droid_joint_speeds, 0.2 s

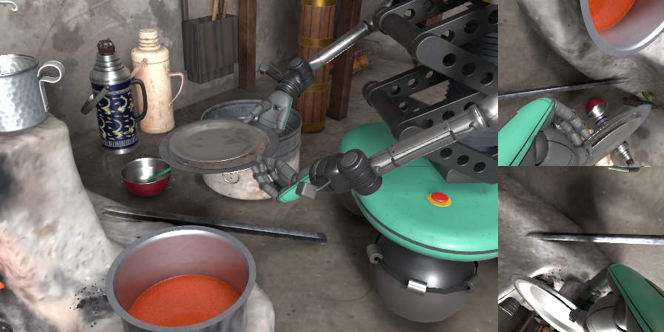R joints 6 12 -11 82 94 -32 68, 467 -87 217, 62 77 13, 16 4 -99, 0, tips 16 39 125, 21 52 125, 5 51 124, -12 47 121, -28 49 109. L joints 6 22 -18 81 119 -28 54, 452 111 221, 62 -76 18, -19 8 98, 5, tips 16 -38 124, 22 -59 125, 5 -57 124, -12 -54 121, -28 -56 109. Torso joints 20. Camera 524 879 668, -6 -86 -51, -100 6 1

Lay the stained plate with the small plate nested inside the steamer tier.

[-0.05, 0.05, 0.06, -0.11, 0.57, -0.01, -0.54, 1.00, 0.000, 0.000, 0.000, 0.000, 0.000, 0.000, -0.005, 0.003, 0.005, -0.002, 0.003, 0.005, 0.000, 0.000, 0.000, -0.22, 0.07, 0.20, 0.07, 0.13, -0.18, -0.15, 0.66, -0.003, 0.094, -0.003, 0.000, -0.062, 0.000, 0.000, -0.061, 0.005, 0.000, -0.071, 0.003, -0.005, -0.071, 0.000, -0.004]
